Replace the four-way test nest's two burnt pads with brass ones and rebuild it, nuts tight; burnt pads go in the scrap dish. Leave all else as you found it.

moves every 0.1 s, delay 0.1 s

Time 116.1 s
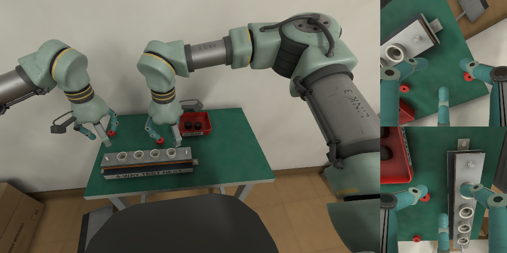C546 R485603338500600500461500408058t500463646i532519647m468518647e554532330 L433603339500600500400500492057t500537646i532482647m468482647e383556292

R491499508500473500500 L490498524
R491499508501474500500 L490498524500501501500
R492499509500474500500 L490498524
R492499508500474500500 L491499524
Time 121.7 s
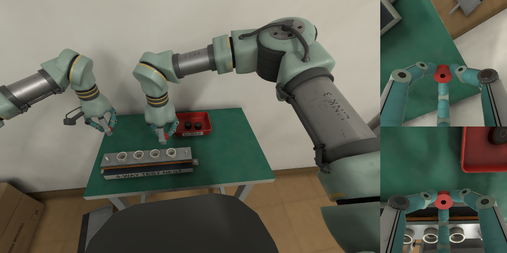C546 R480611344500600500591500459022t500481646i516510646m483510646e546534330 L426614354500600500400500493022t500518646i517490646m484490646e388560296

R511490491500474500500 L509487479
R511491491500473500500 L508487479
R511491491500473500500 L509488478
R510491490500473500500 L508488478
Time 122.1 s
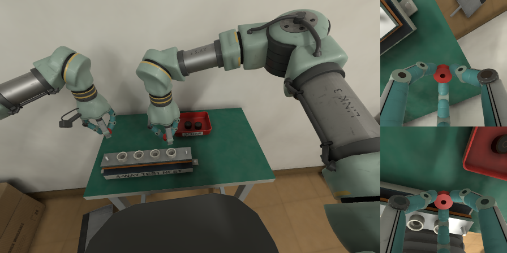C546 R483609342500600500599500486022t500481646i516510646m483510646e550531330 L429610348500600500400500493022t500518646i517490646m484490646e385558294

R510490490500474500500 L508488478
R510490490500474500500 L508487479
R511491490500474500500 L509487479
R511491490500474500500 L509487479
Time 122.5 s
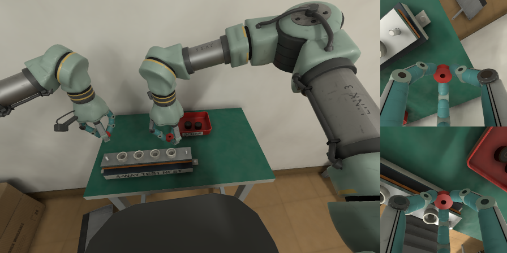C546 R486606339500600500599500514022t500481646i516510646m483510646e553529329 L431607342500600500400500493022t500518646i517490646m484490646e383557292

R511491490500474500500i481487488m520489488 L508488479
R511491491499474500500 L508488479
R511491491499473500500 L508488479
R511491491500473500500 L509488479
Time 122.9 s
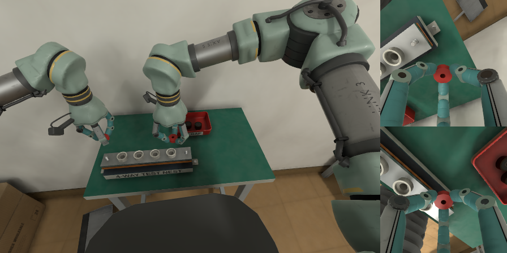C546 R489604336500600500591500541022t500481646i517509646m483510646e556526328 L433603336500600501400500493022t500518646i517490646m484490646e381556290

R511490490500473500500 L509487478
R511490490500474500500 L508487478
R511490490500474500500 L508487478i478514486m520509489
R511491490500474500500 L508488479
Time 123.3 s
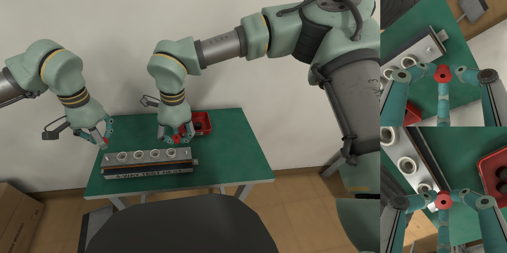C546 R492602334500600500576500565022t500481646i517509646m483510646e559524327 L435600330500600500400500493022t500518646i517490646m484490646e380554289

R510491490500474500500 L508489480
R510491491500474500500 L508492481
R511491491500474500500 L507497483
R511491491500473500500 L505503487
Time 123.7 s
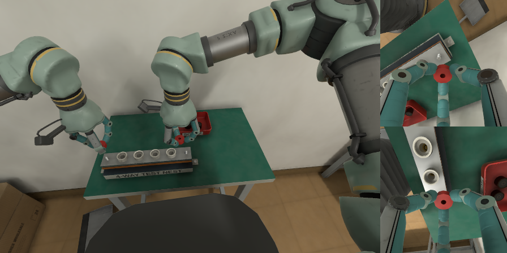C546 R495599331500600500553500585022t500481646i517509646m483510646e563521326 L438597323500600501400500493022t500518646i518490646m484490646e379553288

R511491490500473500500 L503508492
R510493490500474500500 L502510496
R510498491500476500500 L501510498
R507509493500482500500 L501509499
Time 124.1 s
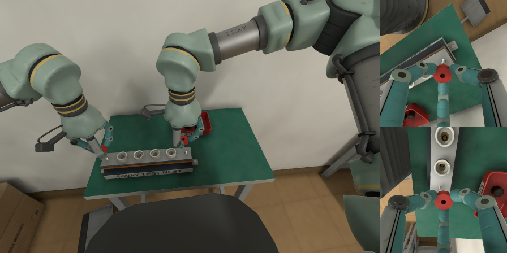C546 R498597328500600500527500596022t500481646i517509646m483510646e566519325 L438600321500600500400500493022t500518646i518490646m484490646e379555287

R505518496 L501507499
R503518497
hold
hold
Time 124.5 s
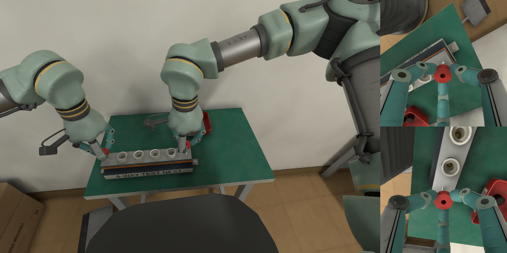C546 R499602327500600500518500598022t500481646i517509646m483510646e566521326 L438602321500600500400500493022t500518646i518490646m484490646e378557287

L501499499
Lt501485493i477512486
hold
R501500500 L501500500
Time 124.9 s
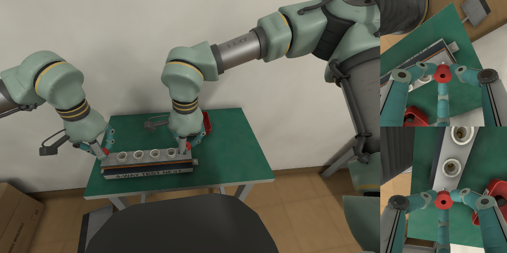C546 R499602327500600500518500598022t500481646i517509646m483510646e566522326 L438602321500600500400500493022t500518646i517490646m484490646e378557287

R501504500 L500503500
R501508501 L500508500
R501511501 L500510500
R500511500 L500511500
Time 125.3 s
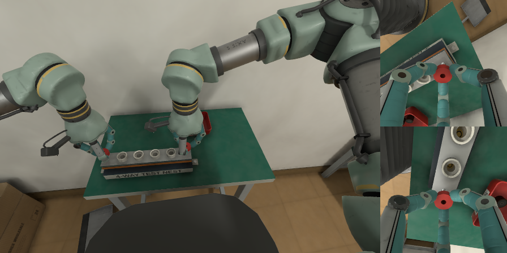C546 R499604327500600500518500598022t500481646i517509646m483510646e566523327 L438604322500600500400500493022t500518646i517490646m484490646e378558287

R500510499 L501509499
R501509499 L501508499
R501506499 L501506499
hold
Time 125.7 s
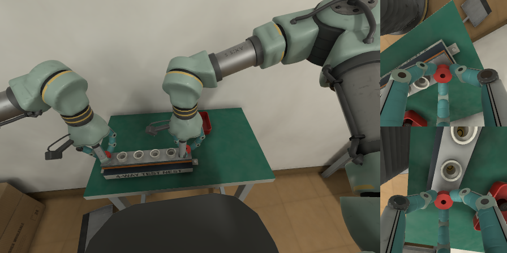C546 R499607327500600500518500598022t500481646i517509646m484510646e565525327 L438607322500600500400500493022t500519646i517490646m484490646e378560287

hold
hold
R501501500500522500500i480488488m519488489 L501500500500521500500
R501500500500544500500 L501500500500543500500
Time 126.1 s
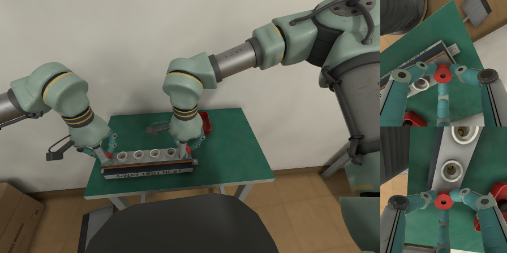C546 R499608328500600500521500598022t500481646i517509646m484510646e565525328 L438608322500600500400500496022t500519646i517490646m484490646e378560287

R501500500500564500500 L501500499500562500500
R500500500500572500500 L501500499500570500500t501486493i479513487m519508490
R500500500500576500500i481489489m518489490 L501500499500573500500
R500500500500577500500 L501499499500574500500
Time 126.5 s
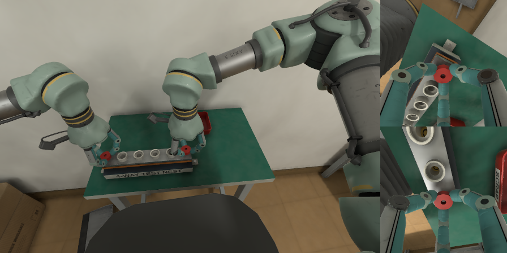C546 R499608328500600500571500570022t500481646i517509646m483509646e566527328 L438608322500600500414500551022t500519646i517490646m483490646e378557287

R501500500500577500500 L501499499500575500500
R501500500500577500500 L501499499500575500500
R501500500501577500500 L500499499500575500500
R501500500501577500500e502510503 L500499499500574500500
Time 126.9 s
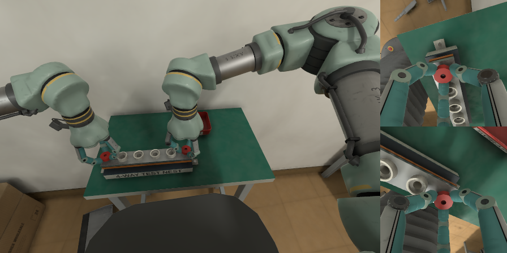C546 R499608327500600500599500488022t500481646i516510646m483510646e567531329 L438608322500600500484500599022t500519646i517490646m483490646e378550286

R501500500501577500500 L500499499500574500500
R501500500500577500500 L500499499501574500500
R501500500500577500500 L500499499501574500500
R501499500500577500500 L500499499501574500500
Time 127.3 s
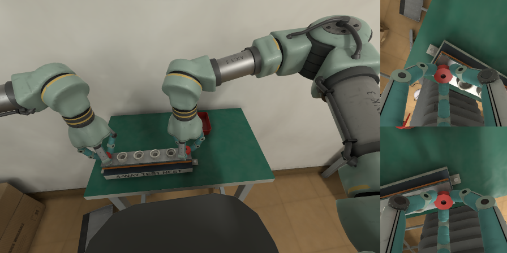C546 R499608327500600500568500427022t500481646i516510646m483510646e567533330 L438608322500600500550500587022t500519646i516490646m483491646e378547286

R501499500500577500500 L500499499500574501500
R501499500500578500500 L500499500500574501500
R501499500500577500500 L500499500500574501500
R501499500500577500500 L500499500500574500500
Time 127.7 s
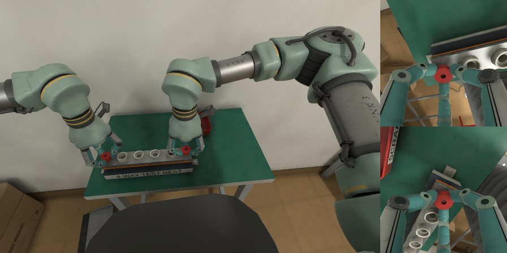C546 R499608327500600500484500401022t500481646i517510646m483510646e568539331 L438608322500600500599500517022t500519646i516490646m483491646e378542286

R501499500500577500500 L500498500500574500500t501486494i479513487m520506490
R501499500500577500500 L500498500500575500500
R501499499500576500500 L501498500500575500500
R501499499500576500500 L501498500500575500500
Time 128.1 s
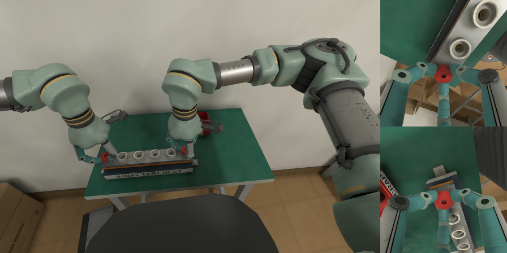C546 R499608328500600500418500443023t500481646i517510646m483510646e569544332 L438608322500600500582500443022t500519646i517490646m483491646e379538286

R501499499500576500500 L501498500501574500500
R501498499500573500500 L501498500501574500500
R501498499500554500500e500512501 L501498500501574500500
R500498499500532500500 L501498500500571500500
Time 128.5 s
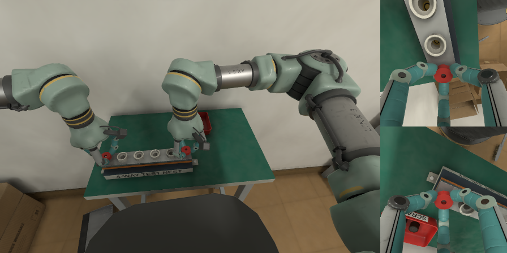C546 R499608327500600500401500515023t500481646i517510646m483510646e569550332 L438608321500600500518500402022t500519646i517490646m483491646e379535285

L501498500500553500500
Lt501485493i480513488
hold
hold
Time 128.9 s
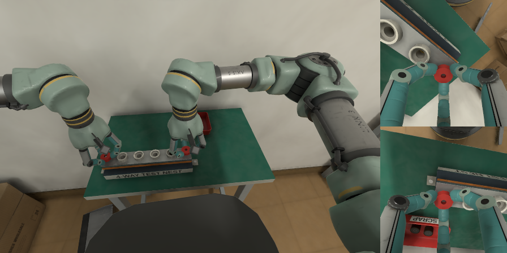C546 R499608327500600500404500526023t500481646i517510646m483510646e569550332 L438608321500600500474500403023t500519646i517491646m483491646e380533285

hold
hold
R501497499t500512495i485491492m514492492 L502497499t501489495i484510491m515505493
Rt500504499i495497498m505497498 L502496499t500496499i494503498m505502498
R501496499t500499500i501500500m499500500 L502495499t500501500i501500500m499500500
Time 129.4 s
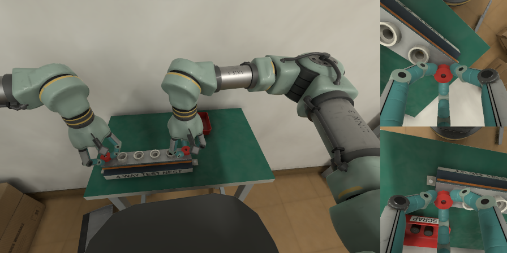C546 R499608327500600500404500526023t500480646i517510646m483510646e569550332 L438608321500600500472500404023t500519646i517491646m483490646e380533285

R501495499t500498500i502501500m498501500 Lt500502500i502499500m498499500
Rt500497499i502502499m497502499 L501495499t500503499i503499499m498498499
R501496499500497500500t500497499i503502499m497502499 L501495499500497500500t500503499i503498499m497498499
R501497499500477500500i503502500m497502500 L501496499500477500500t500504500i503498500m496497500
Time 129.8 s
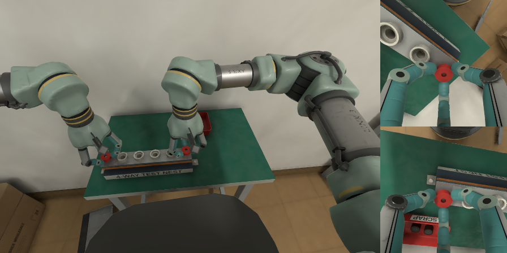C546 R499607327500600500404500526029t500477646i519511646m481511646e569549332 L438607321500600500472500404029t500523646i519489646m480489646e380533285

R501498499500455500500t500498500 L501498499500455500500i503498501m497498501
R501499499501436500500i502501501m498501501 L500499499500436500500
R501499499500427500500t500499501 L500499499500426500500
R501499499500423500500 L500499499500423500500
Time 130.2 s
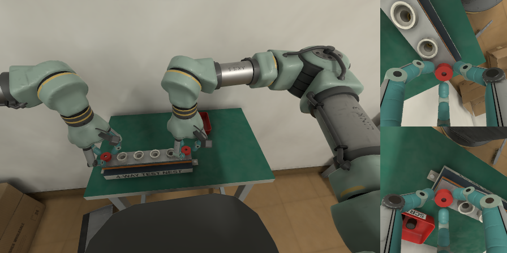C546 R499607327500600500404500473035t500475646i522513647m478513647e569545332 L438607321500600500526500403036t500526647i523487647m477487647e379535285

R500498499500422500500t500499501 L501499499500422500500
R500499499500421500500t500499500 L501499499500421500500
R501499499500421500500 L501499499500421500500
R501499499500421500500 L501499499500421500500
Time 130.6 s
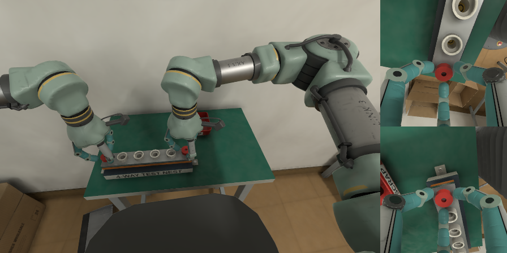C546 R499607327500600500446500416036t500474647i522513647m477513647e568541331 L438607322500600500583500444036t500526647i523487647m477487647e379538285

R501498499500421500500 L501499499500421500500
R501498499500421500500 L501498499500421500500
R501499499500421500500 L501498499500421500500
R501499499500421500500 L501498499500421500500
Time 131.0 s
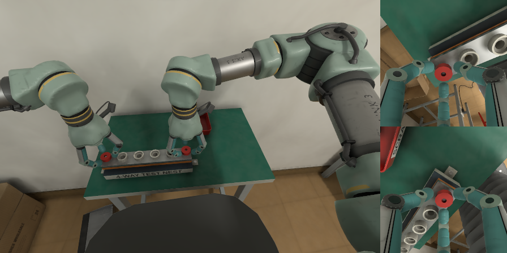C546 R499607327500600500525500403036t500473647i522513647m477513647e568536330 L438607322500600500597500524036t500526647i523487647m477487647e378542285

R501499499500421500500 L501499499500421500500
R501499499500421500500 L501499499500421500500
R501499499500421501500 L501499499500421500500
R501499499500421500500 L501499499500421500500
